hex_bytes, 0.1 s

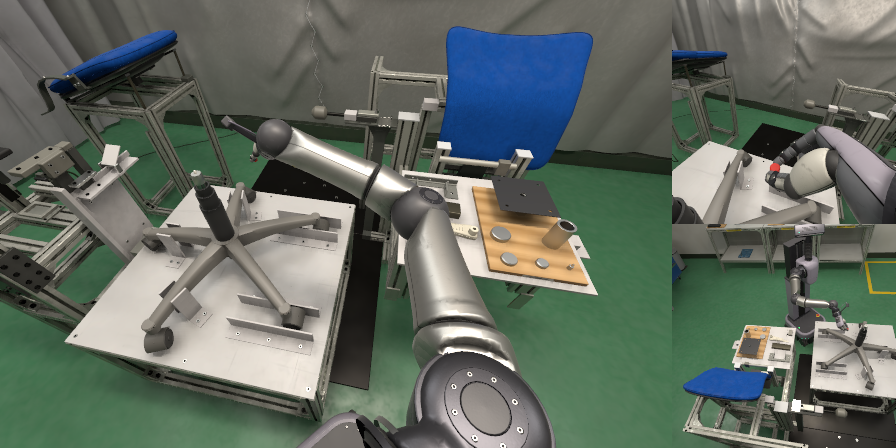R -204 395 586, -63 75 20, 30 0 95, 3, tips 12 27 104, 13 48 106, 5 38 53, -8 35 47. Base. Head -35 48. Camera 580, 0 74 67, 100 0 0

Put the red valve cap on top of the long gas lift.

8C57688BD8137FE7E8FFF800800800800800800800800800800800800800800800800800
